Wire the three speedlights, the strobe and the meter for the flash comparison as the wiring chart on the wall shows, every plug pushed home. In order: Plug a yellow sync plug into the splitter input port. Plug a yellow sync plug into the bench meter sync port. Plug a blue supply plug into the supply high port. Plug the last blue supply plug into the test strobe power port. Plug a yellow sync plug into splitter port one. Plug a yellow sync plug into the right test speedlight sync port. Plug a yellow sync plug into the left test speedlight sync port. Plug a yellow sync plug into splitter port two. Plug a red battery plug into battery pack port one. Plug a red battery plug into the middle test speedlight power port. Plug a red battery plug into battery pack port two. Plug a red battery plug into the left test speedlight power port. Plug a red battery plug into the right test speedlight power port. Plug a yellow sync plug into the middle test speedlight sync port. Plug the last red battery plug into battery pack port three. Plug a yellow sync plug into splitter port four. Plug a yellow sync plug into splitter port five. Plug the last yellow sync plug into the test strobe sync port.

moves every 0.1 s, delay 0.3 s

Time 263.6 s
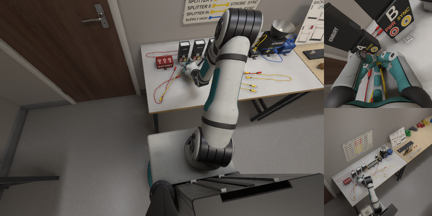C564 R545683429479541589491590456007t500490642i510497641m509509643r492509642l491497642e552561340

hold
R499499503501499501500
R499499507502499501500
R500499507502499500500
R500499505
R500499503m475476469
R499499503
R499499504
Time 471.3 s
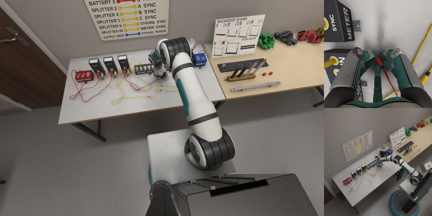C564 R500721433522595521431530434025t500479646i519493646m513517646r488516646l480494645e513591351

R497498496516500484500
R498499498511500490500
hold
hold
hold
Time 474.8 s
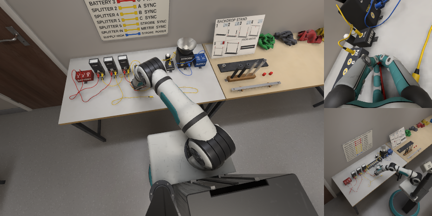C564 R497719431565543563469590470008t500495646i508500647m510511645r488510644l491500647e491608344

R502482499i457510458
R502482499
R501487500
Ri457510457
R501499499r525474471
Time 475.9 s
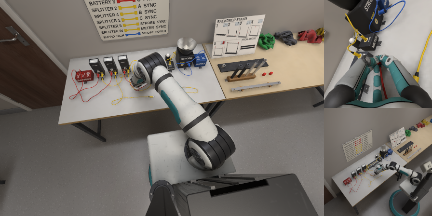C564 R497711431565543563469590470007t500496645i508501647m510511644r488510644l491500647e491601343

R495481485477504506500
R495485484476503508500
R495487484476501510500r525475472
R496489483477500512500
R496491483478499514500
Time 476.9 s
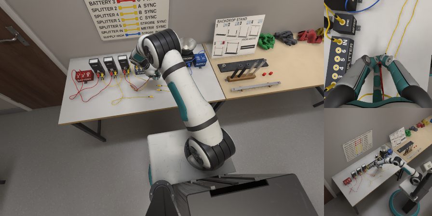C564 R492698416549585519451545425007t500496645i508501647m510511644r488510644l491500647e501576339

R494494476487494522500
R494494475489494521500
R494494477492495518500
R495495481495496514500
R498497488497498508500
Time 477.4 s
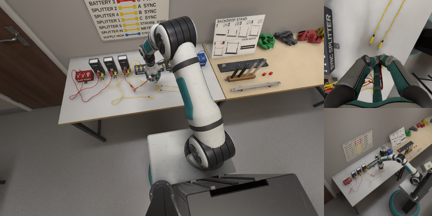C564 R487695403512599494452500412007t500496645i508501647m510511644r488510643l491500647e510566338

hold
hold
hold
hold
hold
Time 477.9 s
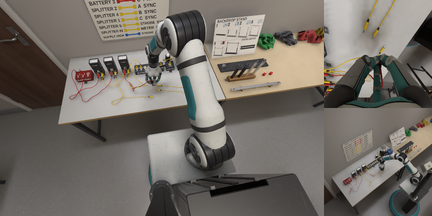C564 R485694397496599488457487410007t500496645i508501647m510511644r488510643l491500647e515561336

hold
R501499498
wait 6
B501502500
B503508500
B505517500
B508527500
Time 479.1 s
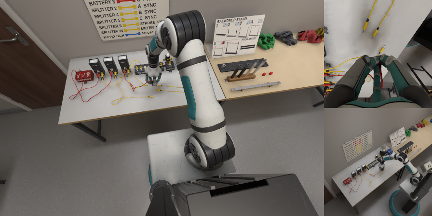C564 R485694396496599487457487410007t500496645i508501647m510511644r488510643l491500647e515561336

B511536500
B514544501
B516550501
B518556500
B519560500
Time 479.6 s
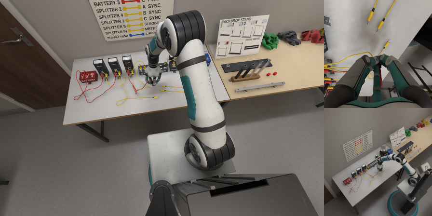C564 R484694397496599487457487410007t500496645i508501647m510511644r488510643l491500647e514561336

B520564501
B521566501
B521567500
B521566500
B520565501
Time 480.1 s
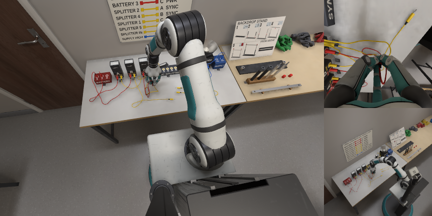C564 R484694397496599487457487410007t500496645i508501647m510511644r488510643l491500647e511561336

B519561501
B518557500
B517551500
B514544501
B511536501
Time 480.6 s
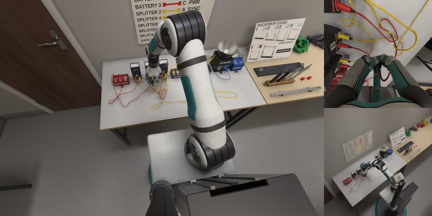C564 R485694396496599487457487410007t500496645i508501647m510511644r488510643l491500647e516561336

B509528500
B506519500
B503510500
hold
hold
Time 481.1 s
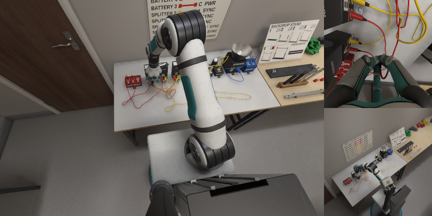C564 R485694396496599487457487410007t500496645i508501647m510511644r488510643l491500647e515561336

hold
hold
hold
hold
hold
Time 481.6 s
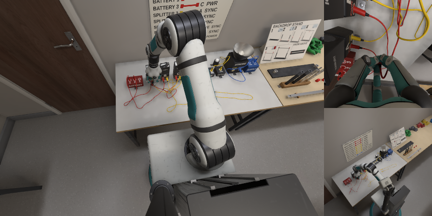C564 R485694397496599487457487410007t500496645i508501647m510511644r488510643l491500647e515561336

hold
R501495500
R499490500501499501500
R496481501502498501500
R493474502503497501500
R492471505504496501500
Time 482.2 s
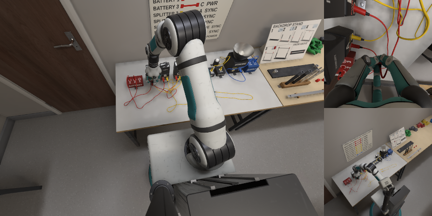C564 R485693397496599487457487410007t500496645i508501647m510511644r488510643l491500647e515561336

R491472507504496502500
R490473509504495502500
R489475511503495501500
R488477514503494501500
R487479517504494502500
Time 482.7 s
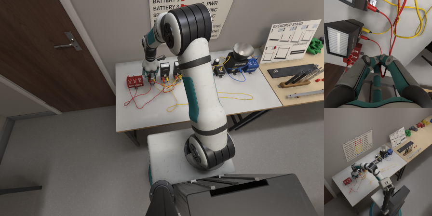C564 R481681399494600493463491408007t500496645i508501647m510511644r488510643l491500647e516555330

R487482519504494501500
R486485521503493501500
R485489522502493501500
R485493523502493500500
R485497524502492500500
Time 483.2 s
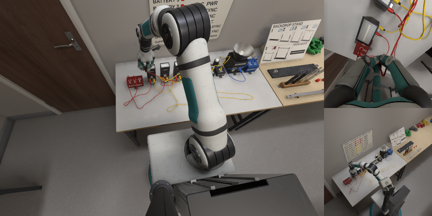C564 R473669409493600499475497403007t500496645i508501647m510511644r488510643l491500647e515554329

R485501523502492500500
R486506522502492500500
R486511521501492499500
R486516518500492499500
R487519515500492499500
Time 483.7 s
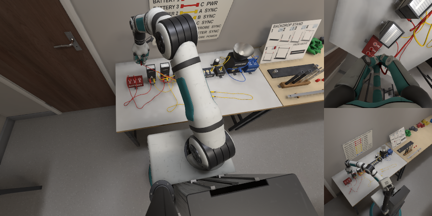C564 R464668421493600501489500401007t500496645i508501647m510511644r488510643l491500647e510563336

R490523510500493498500
R492525505499493498500
R493527500497494498500
R494527495497494498500
R496527490497495498500
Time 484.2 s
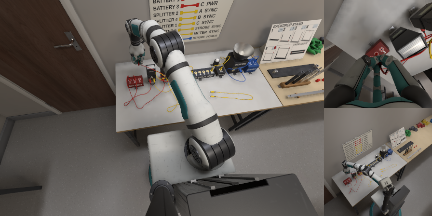C564 R458679430496600499504500400007t500496645i508501647m510511644r488510643l491500647e505580343

R498526487496496497500
R500526484495496497500
R500524484495497498500
R501519487497498499500
R501515492499499499500
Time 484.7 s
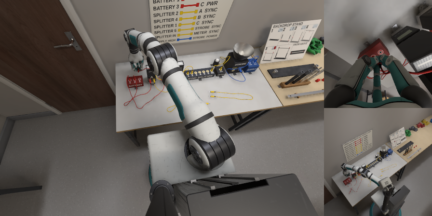C564 R455693426502600492514492401007t500496645i508501647m510511644r488510643l491500647e500594347

R500509496
hold
hold
R502498499
hold
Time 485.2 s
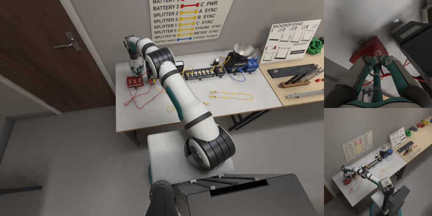C564 R455701422504599488517487402007t500496645i508501647m510511644r488510643l491500647e499599347

hold
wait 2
R502501499
R502504498
R502505498
R501504499
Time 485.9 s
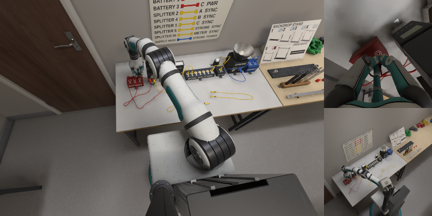C564 R455701421504599488516488402007t500496645i508501647m510511644r488510643l491500647e499598347

R501503499
R501504499
R501504499
R502504499
R502503499
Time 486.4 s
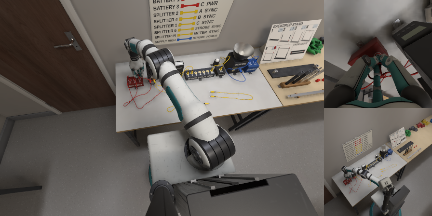C564 R455704421504599488516488402007t500496645i508501647m510511644r488510643l491500647e499600347

hold
hold
R502505499
R502507499
R502509498
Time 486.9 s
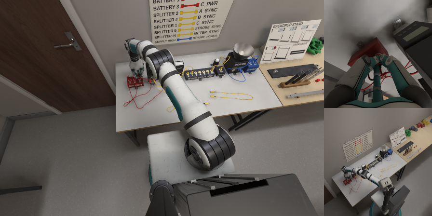C564 R455705422504599488516488402007t500496645i508501647m510511644r488510643l491500647e499601348

R502511498
R502513498
R502513498
hold
R503510498
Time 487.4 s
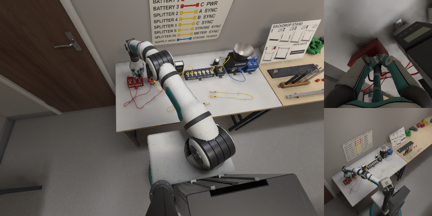C564 R455707422504599488516488402007t500496645i508501647m510511644r488510643l491500647e498603348

R503505498
R503500498
R502498498
R502496498
R502495498
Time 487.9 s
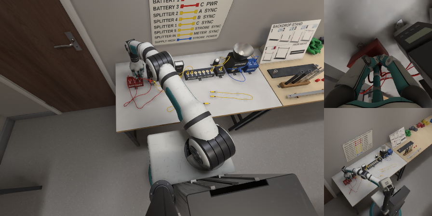C564 R455707422504599488516488402007t500497645i508501647m510511644r488509643l491500647e498604348

hold
hold
R502499499
R502502499t500527477i458510458m477471469r524474471l539509460
Rt500518485i468507472m482478479r519479480l530507472
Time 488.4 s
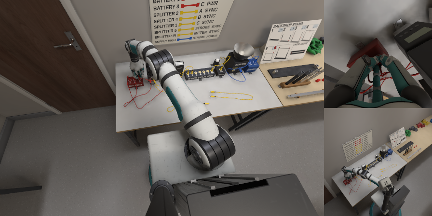C564 R456707421504599488516488402007t500496645i508501647m510511644r488509643l491500647e499601347

Rt500499496i491499490m492492494r509493495l509500490
R502500499t500486501i509494499m501503502r501505503l492495499
R501499499t500486502i511494500m502505502r499507503l491496500
R501498499m502506502r500507503
R502497499m501505502r501507502
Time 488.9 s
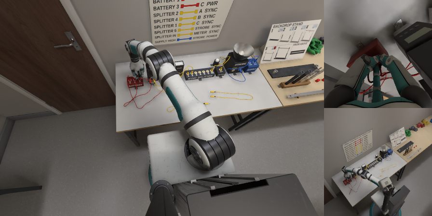C564 R455707421504599488516488402008t500494645i508500647m510511644r487509643l490498646e499602348

R501492499m500502501r502506502l498499501
R501489498t500498500i502499500m500501500r502505501l498499500
R501486498t500496500i504498500m502502499r499504500l496498500
R501484499t500499500i501499500m501500500r499499499l498499500
R501483500t500497500i503499500m502503500r497500499l496499500
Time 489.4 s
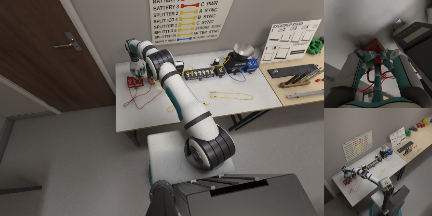C564 R456706421504599488516488402025t500480647i519494647m512517647r487517647l482494646e499601347

R501484499t500494500i505498500m503505500r496502499l494498500
R501489499m503504500r496504499
Ri504499500r498503500
Rt500499500
hold
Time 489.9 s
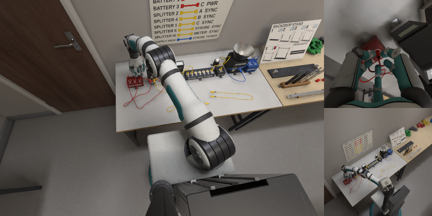C564 R455698421504599488516488402033t500475647i523493646m514520647r485520647l477492646e499596346

R502497499
R501487502501501501500
R500473505502501502500
R501456506504500502500
R502446503505500502500
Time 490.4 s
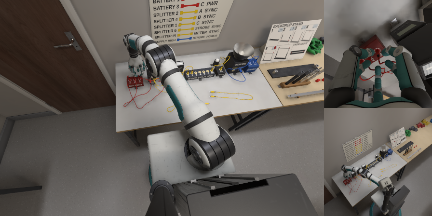C564 R455697421504599488516488402040t500472647i526492646m516522647r483523647l473491646e499595346

R506441495505502502500
R512444486504504501500t500502500i499500500m499498500r501499500l501501500
R525455476502507500500t500505500i496501500m497496500r503496500l504502500
R537470470500511498500
R547484469500514498500t500501499i499500499m499498499r501499499l501500499
